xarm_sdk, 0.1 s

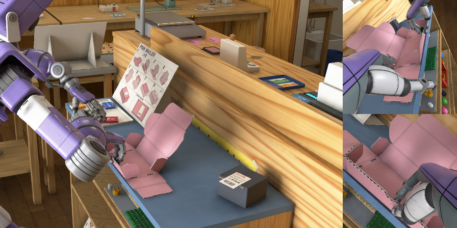R 401 -90 845, 13 3 -99, 97 21 13, 0, tips 16 40 123, 22 53 124, 2 50 125, -13 47 121. L 388 191 891, 9 -15 -98, -52 84 -18, 82, tips 68 -30 117, 24 -125 114, 4 -128 121, -14 -118 117. Base. Camera -124 -1613 1670, 41 83 -37, 90 -43 3
right.set_servo_cartesian([400.8, -90.0, 844.9, 172.4, -0.1, 102.2])
right.set_gripper_position(0)
right.move_thumb(16.3, 39.8, 123.0)
right.move_index(21.8, 53.4, 124.4)
right.move_middle(1.5, 50.2, 124.7)
right.move_ring(-12.6, 47.0, 120.9)
left.set_servo_cartesian([388.0, 191.1, 891.5, -169.9, 0.1, -148.2])
left.set_gripper_position(722)
left.move_thumb(67.7, -30.0, 116.7)
left.move_index(23.9, -125.5, 114.1)
left.move_middle(4.1, -127.7, 120.8)
left.move_ring(-13.9, -118.2, 117.1)
base.move(0.0, 0.0, 0.0)

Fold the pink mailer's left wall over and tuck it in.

right.set_servo_cartesian([400.7, -90.0, 842.9, 172.9, -0.1, 102.1])
right.move_thumb(19.5, 72.7, 104.2)
right.move_index(19.2, 33.6, 113.8)
right.move_middle(5.5, 37.6, 117.8)
right.move_ring(-11.6, 44.0, 118.9)
left.set_servo_cartesian([388.2, 191.1, 891.5, -169.9, 0.1, -148.3])
left.set_gripper_position(283)
left.move_thumb(59.7, -103.0, 73.7)
left.move_index(26.9, -143.5, 97.1)
left.move_middle(4.1, -151.7, 102.8)
left.move_ring(-17.9, -143.2, 99.1)
base.move(0.0, -0.1, 0.0)
